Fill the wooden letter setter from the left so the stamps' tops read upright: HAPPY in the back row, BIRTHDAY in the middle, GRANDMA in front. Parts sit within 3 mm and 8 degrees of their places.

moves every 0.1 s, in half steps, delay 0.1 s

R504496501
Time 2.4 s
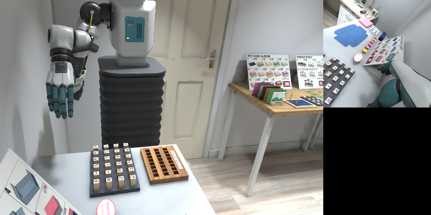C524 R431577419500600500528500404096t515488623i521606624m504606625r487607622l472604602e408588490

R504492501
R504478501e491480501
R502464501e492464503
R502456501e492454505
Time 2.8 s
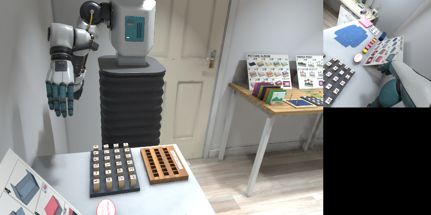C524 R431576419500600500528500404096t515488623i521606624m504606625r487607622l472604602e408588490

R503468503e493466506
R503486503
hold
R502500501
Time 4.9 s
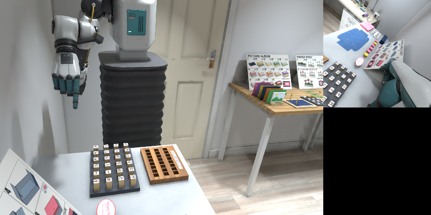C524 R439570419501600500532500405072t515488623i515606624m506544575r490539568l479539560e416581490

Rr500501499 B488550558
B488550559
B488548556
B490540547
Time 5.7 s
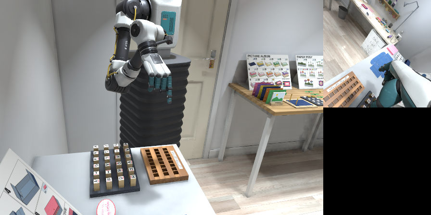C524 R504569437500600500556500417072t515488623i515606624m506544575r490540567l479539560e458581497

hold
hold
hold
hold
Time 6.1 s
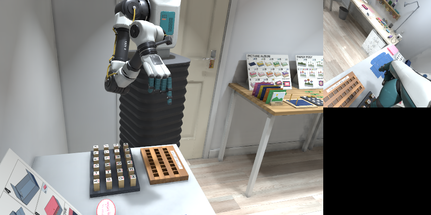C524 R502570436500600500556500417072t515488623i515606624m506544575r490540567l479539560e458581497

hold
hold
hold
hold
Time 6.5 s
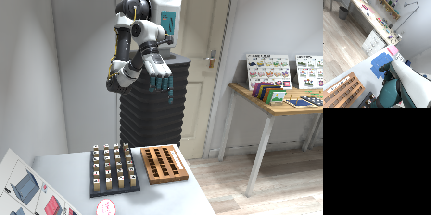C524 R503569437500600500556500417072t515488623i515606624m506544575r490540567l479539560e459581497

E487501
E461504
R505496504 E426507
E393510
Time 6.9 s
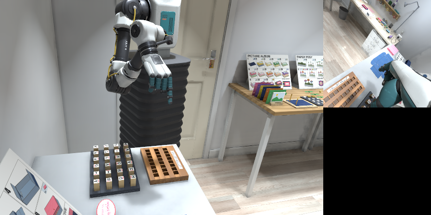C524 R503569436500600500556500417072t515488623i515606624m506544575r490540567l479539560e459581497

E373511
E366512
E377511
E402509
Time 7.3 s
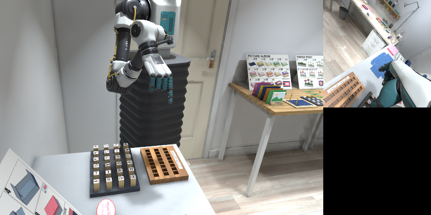C524 R503569437500600500556500417072t515488623i515606624m506544575r490540567l479539560e459581497

E438506
hold
hold
hold
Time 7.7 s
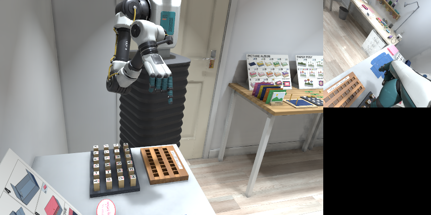C524 R503569437500600500556500417072t515488623i515606624m506544575r490540567l479539560e459581497

hold
hold
hold
R496502493498488500500t500504501i500496501
R490510480496476503500t500512502i500489502
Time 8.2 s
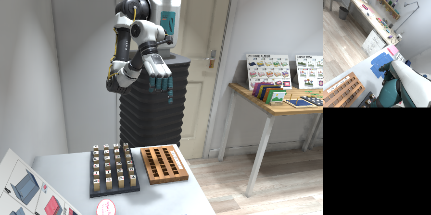C524 R503569437500600500557500418072t515488623i515605624m506544575r490540567l479539560e459581497

R479530466495460505500t500512501i500487501
R473548457495450503500t500512500i500487500
R468568451492442502500t500510500i500489500
R467582449492438502500t500511500i500488500
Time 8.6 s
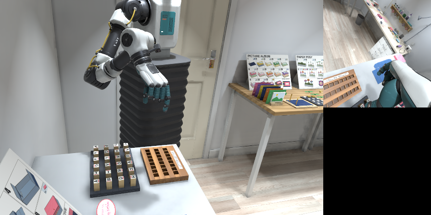C524 R498577429497600496579500438048t515503625i515589625m506544575r490540567l479539560e437573493

R469600447490436500500t500512500i500488500
R469610445490436500500t500510500i500488500
R467618446489438498500t500509500i500488500
R469618447489442498500t500509500i500493500
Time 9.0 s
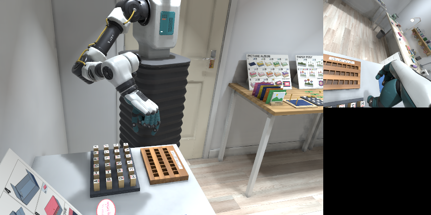C524 R492598417500599490598498478028t515516625i515574626m506544575r490540567l479539560e426567491

R471610455491448498500t500509500i500494500
R476600462491454498500t500501499i500496499r500500499
R480584469491462498500t500510497i501485496m500500498r500500498l500501498
R485564478494472499500t500503499i500497499m500500499r500500499l500501500
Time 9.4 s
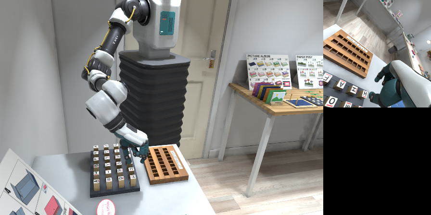C524 R486621408506599485599496514016t515524624i516565625m506544574r490540566l479539560e437568486

R491540487496482501500t501511498i501492498m500500498r500500498l500500499
R497516496498490500500t501516496i502488496m500500497r500500497l500500497
Rt500497501i499504501m500500501r500500501l500500501
Rt499492503i498511504l500500502
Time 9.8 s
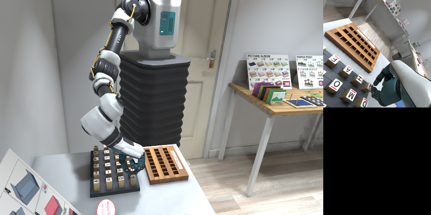C524 R485629405509598484597495525000t516538621i517552621m506544571r490540563l479539557e446567480

Ri498512504l500500502
Ri499505501
hold
R501496504
R501494506
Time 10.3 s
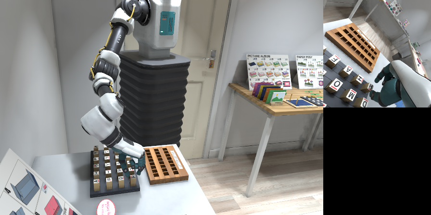C524 R485629405509598484597495525012t515528625i515565625m506544574r490540566l478539560e446567480

hold
hold
hold
R500508502
R499520504
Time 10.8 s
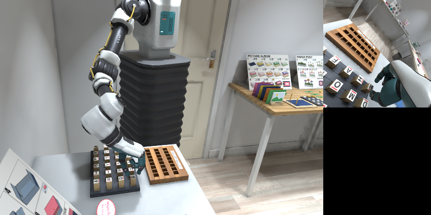C524 R485628405509598484597496525012t515528625i515565625m506544574r490540566l478539560e446567481

R499526504
R499522504t500506500i500495500
R500514502
R503506504t500506500i501495500
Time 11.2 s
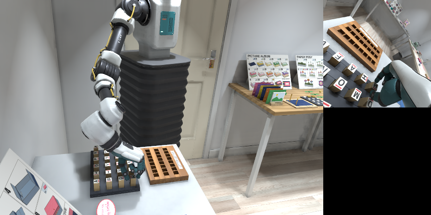C524 R484633405509598484597495525010t515529625i515564625m506544574r490540566l478539560e448567480

R502500502t500502499i500498499
Rt501506498i501493498m500500499r500500499l501500499
Rt501511496i501489496m500500497r500500497l501500497
R501496504t501512496i502489496
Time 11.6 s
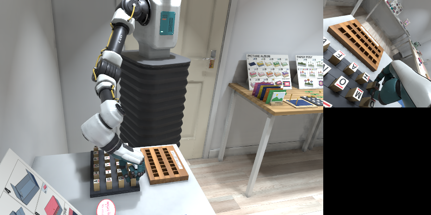C524 R484635405509598484597496525006t515532625i515561625m506544574r490540566l479539559e449567480

Ri502489497m500500497r500500497l501500497
R501490504m500500497r500500497
R501482504m500500497l500500498
R501464504m500500497r500500497l500500498
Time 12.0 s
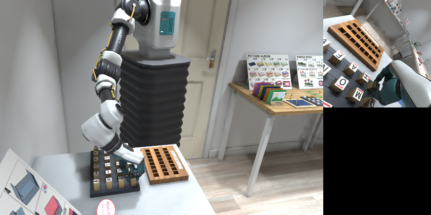C524 R484635405509598484597496525004t515534624i516560625m506544570r490540562l479539556e449567480

R500440502
R500432502500508500500m500500497r500501497l500501498
R503438505500522500500
R510458510500540500500m500500497l500501498
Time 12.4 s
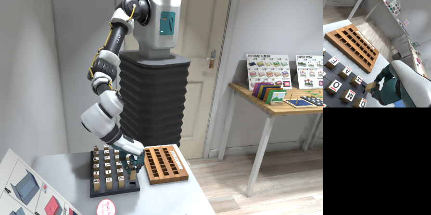C524 R484625405508598484597496523003t515534624i516559625m506544567r490540559l479540553e443567481

R516478511500556500500m500500497r500501499
R519494513500568500500
R521498512500574500500
R521496512500578500500t502510498m500501499r499501499l500501499
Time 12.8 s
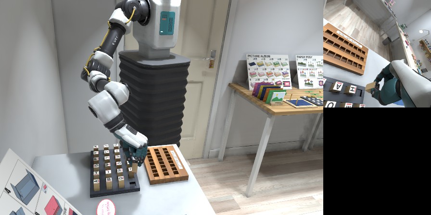C524 R487620407501598483599496487003t515534624i516559625m506544563r490541557l478541552e435571491

R522496510498578498500
R522496510498578500500
R522498510498578500500
R520498510500578502500
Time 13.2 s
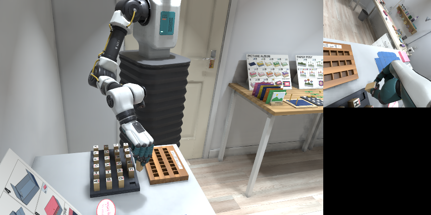C524 R490620409493598484578496437003t516534624i516559625m507545562r490542556l478542551e441580502

R520500508500578502500
R520498508500580502500
R522498508500580502500
R522498510500580502500
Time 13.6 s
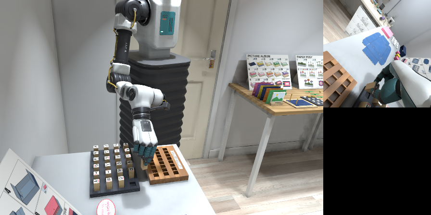C524 R494620411486599490534496406003t516534624i516559625m507545562r490542556l478542551e459586509

R520500510500580502500
R518500511501580504500
R518498509501580504500
R520498508500580502500
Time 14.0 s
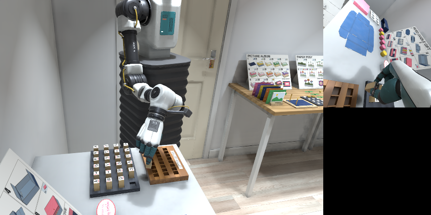C524 R497620413483599499479496402003t516534624i516559625m507545562r490542556l478542551e477585509

R520496508500578502500
R518496511502578502500
R518496511502578502500
R516496509500574500500
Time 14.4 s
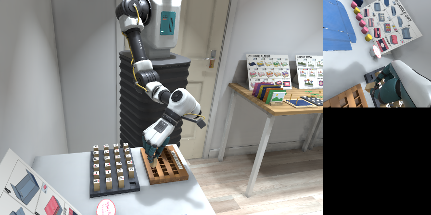C524 R501620414485598509430496428003t516534624i516559625m507545562r490542556l478542551e491578500

R514496509500564500500
R510498508500550500500
R507504507500536500500
R503514505500520500500
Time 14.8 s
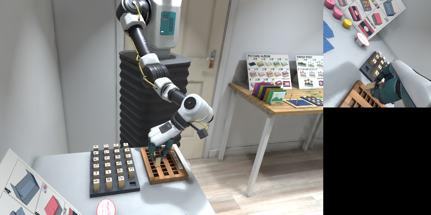C524 R504620416490598515406496467003t516534624i516559625m507545562r490542556l478542551e498568490

R501526504
R500530502
R500526502
R500514502
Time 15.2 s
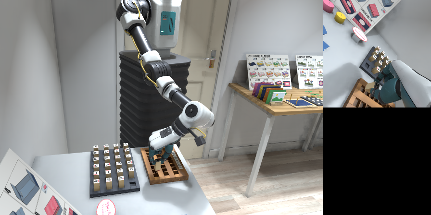C524 R505625416491598516403496475003t516534624i516559625m507545562r490542556l478542551e500564487

hold
hold
hold
R499498504
R497502505
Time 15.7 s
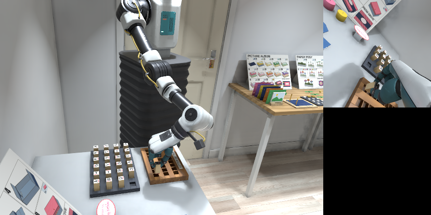C524 R505628416492598516403496475003t516534624i516559625m507545562r490542556l478542551e500564487

R497506505
R498508502
R500508502
R500506502
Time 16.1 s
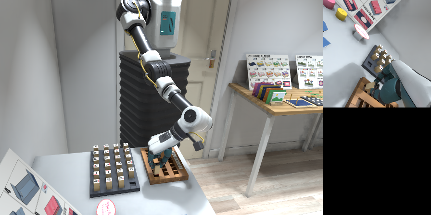C524 R504629417491598516403496475003t516534624i516559625m507545562r490542556l478542551e500564487

R501508504
R501508504
R500508502
R500506502
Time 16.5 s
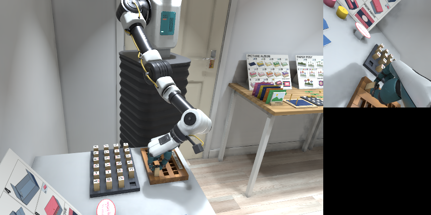C524 R504632417491598516403496475003t516534624i516559625m507545562r490542556l478542551e501563486

R500506502
R501508504
Rt500505498i500495498
Rt499500500i500499500
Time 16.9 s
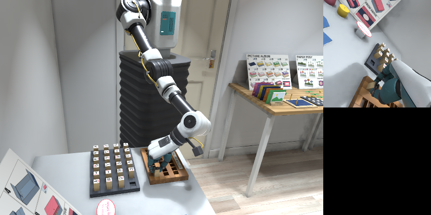C524 R504634416492598516403496475003t516534624i516559625m507545562r490542556l478542551e501562485

R502492502t500498500i500502500
R501488504t500496500i500504500
R501486504t501492500i500508500m500500502r500499502l500499501
Rt500493500i499508500m500497504r501497503l501497503
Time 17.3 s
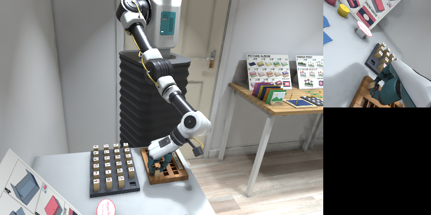C524 R504633416492598516403496475007t516532624i516562625m507545562r490542556l478542551e501562485

Ri499504500m500499505r500499506l500499504
Rt499499500m500500506r500500504l501499503
Rm500500506r500499503l500501504
R500494502m500500505r500500502l501499504
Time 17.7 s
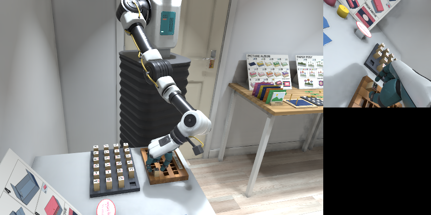C524 R504633417492598516403496475016t515525624i515569625m507544568r490540561l478540555e501563486

R500484502m500499503r500500502l501499504
R500470502t500503500i500498500m500500503r500501503
R485464499t500504499i500496499m500500502l500500501
R465464491498500500500t500502500i500499500
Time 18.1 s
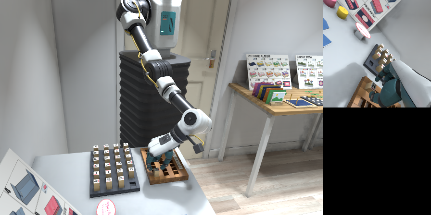C524 R504630416492598516403496475015t515526625i515568625m507543573r490540564l479539559e500564486

R439470480494500499500t500503500i500498500
R417476472491500498500t500506499i501494499m500500498r500500499l500500499
R402486469489500498500t500501500i500499500m499500500r500500501l501500500
R393490464489500498500t500498500r500500501
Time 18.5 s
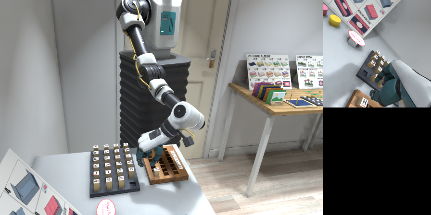C524 R496625413492599513403496475011t515529624i515566625m507543574r490540566l479539559e492569487

R392494463489500498500l500500501
R392496463489500498500
R401500467489500498500
R408506470489500498500
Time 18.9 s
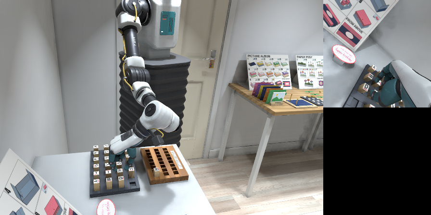C524 R472624404494600505403496475011t515529624i515565625m506543574r490540566l479539560e477572485

R432512477491500498500
R452518485494500499500
R476512495
R490504500
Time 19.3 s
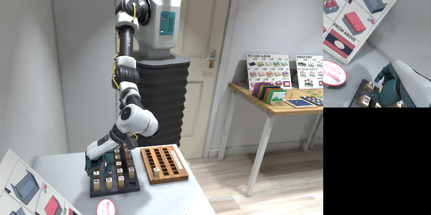C524 R456627398496600500403496476011t515529624i515565625m506543574r490540566l479539560e467572484

hold
hold
R501508504
R503520505
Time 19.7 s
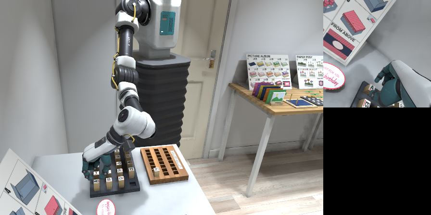C524 R455628398496600499403496476011t515529624i515565625m506543574r490540566l479539560e467572484

R503526505
R501520504498498500500t500505500i500496500
R500514502
R500508502i500495500
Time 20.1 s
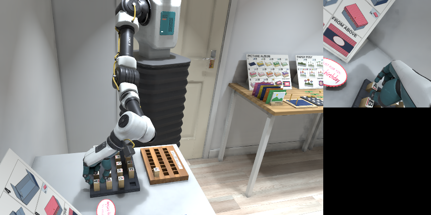C524 R455633398496600499403495475010t515530624i515565625m506543574r490540566l479539560e468572484

Rt500499500i500499500
Rt501504499i501495499m500500499r500500499l500500499
Rt501509497i501491497m500500497r500500497l501500497
Rt501512497i502490497
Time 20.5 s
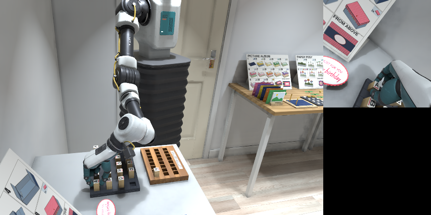C524 R455635398495600499403495475006t515531624i516562626m506543574r490540566l478539560e468572484

Rm500500497r500500497l501501497
R501490504i502490497m500500497r500500497l501500497
R501480504m500500497r500500497l500500498
R500464502m500500497r500500497l500500498
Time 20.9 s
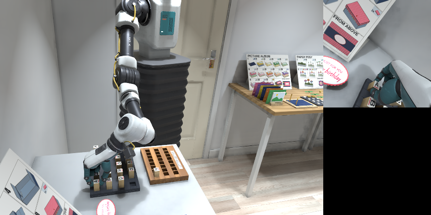C524 R455635398496600499403495475004t515533624i516561625m506543570r490540562l479539556e468572484

R500444502
R510434508m500500497r500501497l500501498
R528440519
R555456532m500500497l500501498
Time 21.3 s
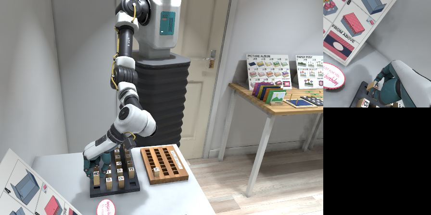C524 R456625398496600498403495475005t515533624i516561625m506543567r490540559l479540554e466573485

R578478541m500501498r499501498
R596492550
R605498556
R608498558m500501499r500502499l500501499
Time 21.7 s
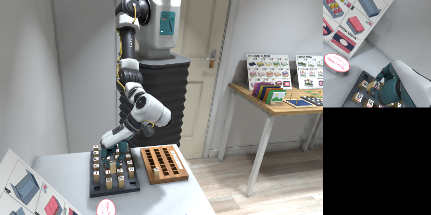C524 R470620406496600499403495475005t515533624i516561625m506544564r490542556l478541552e473576490

R608498558
R601496553
R589496547
R569500539
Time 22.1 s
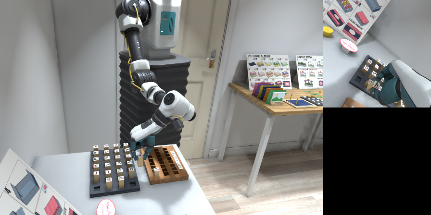C524 R492620417495600498403495475005t515533624i516561625m506545563r490543556l478542551e487578498

R548506527
R527516515
R511528504
R502532500t502511497
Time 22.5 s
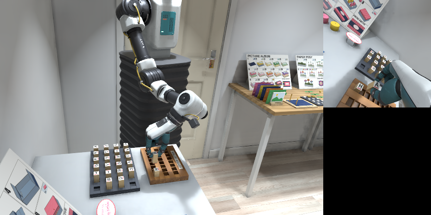C524 R503622423495600499403495475005t515533624i516561625m506545563r490543556l478542551e494577502

R501526496
R502514498
R502502500500500498500
hold
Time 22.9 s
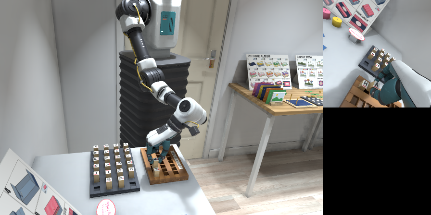C524 R503628422495600499403495475005t516533624i516561625m506545563r490543556l478542551e495577501

hold
hold
R501498504
R499502504500502500500
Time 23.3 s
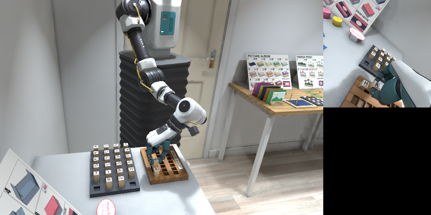C524 R503628422496600499403496475005t516533624i516561625m506545563r490543556l478542551e494577501

R499506506
R501506504
R501508504
R500508502
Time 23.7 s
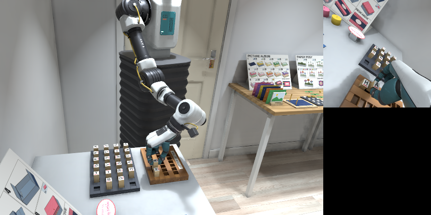C524 R503630422496600499403496476005t516533624i516561625m506545563r490543556l478542551e494577501

R500508502
R500508502
R501508504
R501508504
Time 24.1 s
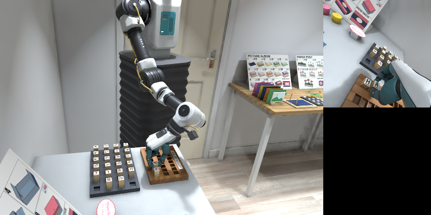C524 R503632422496600499403496476005t516533624i516561625m506545563r490543556l478542551e494577501

R500508502
R500508502
R500506502t501508498i500492498
Rt500503499i500497499
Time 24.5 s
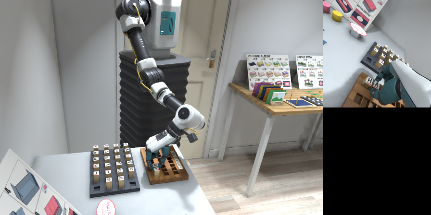C524 R503635422496600499403496476005t516533624i516561625m506545563r490543556l478542551e494576501

R503496504t500499500i500501500
R503490504t500497500i500503500
R501486504t500495500i500505500
R500488502t500494500i500506500m500498504r500498504l500498504
